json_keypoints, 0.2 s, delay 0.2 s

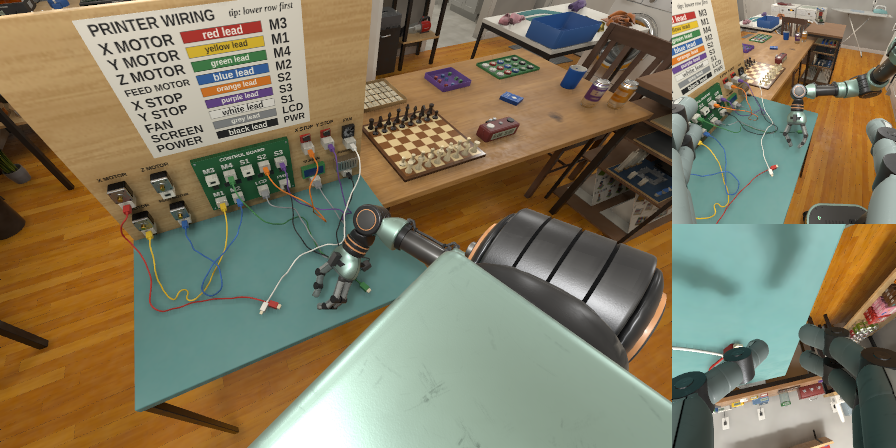R 356 -237 62, 1 68 -73, -96 22 20, 23, tips 0 -21 146, 12 20 147, -12 20 147. L 426 129 555, 0 -96 -29, -100 0 0, 126, tips 0 75 145, 12 -74 147, -12 -74 147. Base. Camera 101 -50 747, 46 -43 -78, -68 -73 0
{"right": {"points": [354.7, -319.2, 150.0, 376.5, -241.9, 58.2, 335.0, -232.3, 66.7], "thumb": [0.0, -20.9, 145.5], "index": [11.5, 19.5, 147.0], "middle": [-11.5, 19.9, 146.6]}, "left": {"points": [425.5, 243.9, 590.1, 352.5, 129.1, 555.3, 498.6, 129.0, 555.5], "thumb": [0.0, 75.1, 145.5], "index": [11.5, -74.1, 146.5], "middle": [-11.5, -74.1, 146.5]}, "base": [0.0, 0.0, 0.000]}

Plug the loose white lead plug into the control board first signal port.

{"right": {"points": [359.1, -320.8, 147.7, 380.6, -243.5, 55.8, 338.9, -233.9, 64.6], "thumb": [0.0, -21.0, 145.5], "index": [11.5, 20.0, 147.4], "middle": [-11.5, 20.1, 146.8]}, "left": {"points": [432.0, 241.3, 588.1, 358.8, 126.4, 553.7, 504.9, 126.4, 553.2]}, "base": [46.4, -20.7, 0.185]}
